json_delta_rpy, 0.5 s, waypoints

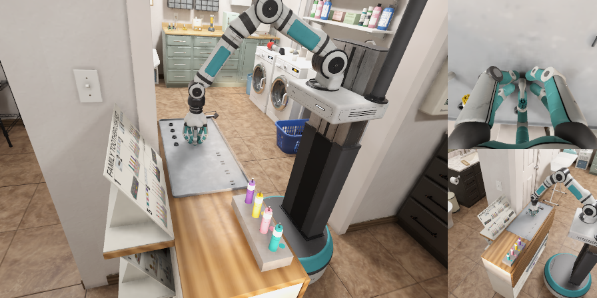R 599 -144 23, 0 0 -100, 79 61 0, 30, tips 0 -23 147, 22 -7 147, 13 19 147, -13 19 147, -22 -7 146. Base. Camera 902 851 632, -35 -77 -53, -93 37 9

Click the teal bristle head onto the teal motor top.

{"arm": {"position": {"x": -0.2, "y": 0.2, "z": 0.3}, "grip": 0.08, "thumb": {"thumb_x": 0.0, "thumb_y": 9.5, "thumb_z": 0.1}, "index": {"index_x": -8.8, "index_y": 2.8, "index_z": 0.2}, "middle": {"middle_x": -4.4, "middle_y": -6.8, "middle_z": -0.6}, "ring": {"ring_x": 5.2, "ring_y": -7.0, "ring_z": 0.2}, "little": {"little_x": 8.0, "little_y": 2.5, "little_z": 0.2}}, "base": {"forward": 0.2, "left": 0.1, "turn_left": 0.0}}
